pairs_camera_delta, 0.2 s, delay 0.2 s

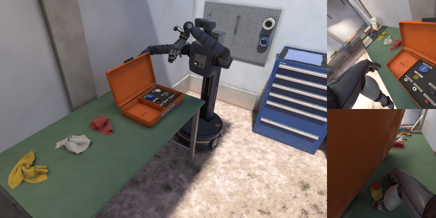R -202 -182 1904, 56 80 21, -46 51 -73, 38, tips 15 10 124, 15 83 125, 6 43 74, -10 41 66, -22 39 60. L 82 -355 1513, -1 82 58, 71 -40 57, 96, tips 15 12 123, 21 -106 124, 4 -106 125, -13 -107 122, -28 -104 102. Base. Camera 1803, 1 -82 -58

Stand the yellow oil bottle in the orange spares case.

R: position x=+9 y=+8 z=-1 grip=+1 thumb thumb_x=+0 thumb_y=+0 thumb_z=+0 index index_x=+0 index_y=+0 index_z=+0 middle middle_x=+0 middle_y=+0 middle_z=+0 ring ring_x=+0 ring_y=+0 ring_z=+0 little little_x=+0 little_y=-1 little_z=+0 | L: position x=+0 y=+0 z=+0 | base forward=+0 left=+0 turn_left=+0.0
